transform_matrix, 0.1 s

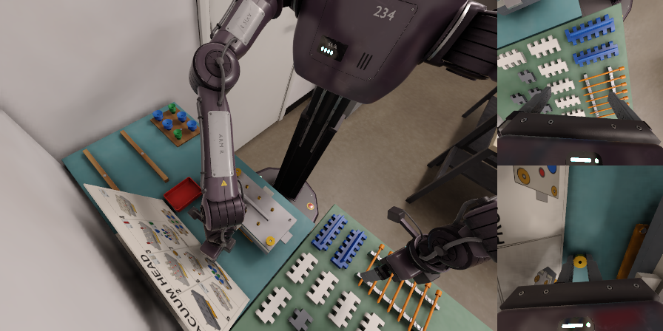R 551 -55 15, 0 0 -100, -100 -2 0, 23. L 401 330 182, 0 0 -100, -82 57 0, 110. Base. Camera 690 57 740, -51 -23 -83, -53 84 9
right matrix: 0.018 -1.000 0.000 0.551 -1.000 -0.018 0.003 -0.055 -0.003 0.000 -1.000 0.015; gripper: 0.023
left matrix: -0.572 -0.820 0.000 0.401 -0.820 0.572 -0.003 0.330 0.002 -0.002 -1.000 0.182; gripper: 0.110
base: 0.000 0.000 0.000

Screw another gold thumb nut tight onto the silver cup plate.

right matrix: 0.018 -1.000 0.000 0.551 -1.000 -0.018 0.003 -0.055 -0.003 0.000 -1.000 0.022; gripper: 0.000
left matrix: -0.572 -0.820 0.000 0.401 -0.820 0.572 -0.002 0.330 0.002 -0.001 -1.000 0.182
